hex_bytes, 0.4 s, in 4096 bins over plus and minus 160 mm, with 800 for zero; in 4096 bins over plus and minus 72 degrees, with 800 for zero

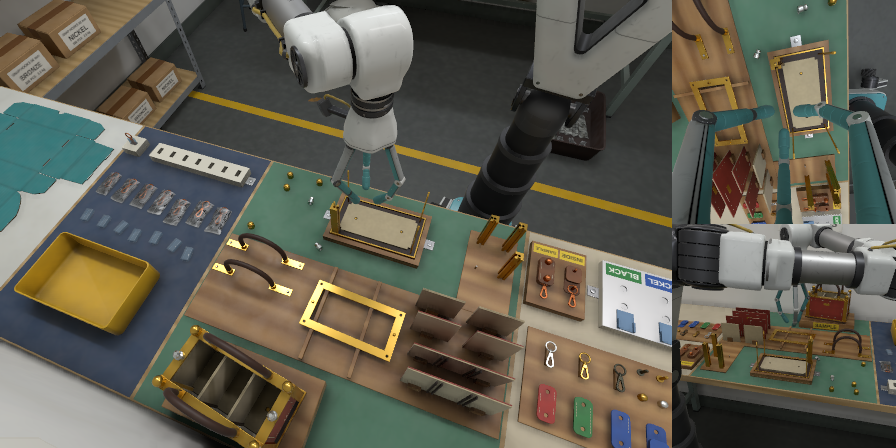R 38 559 401, 0 100 -5, 88 2 48, 29, tips 0 -21 199, 18 10 199, -18 11 199. Base. Camera 740, -3 86 52, 100 4 0

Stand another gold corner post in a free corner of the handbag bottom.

47CADB78A7FE80F6CAD5D800800800800800800800800800800800800
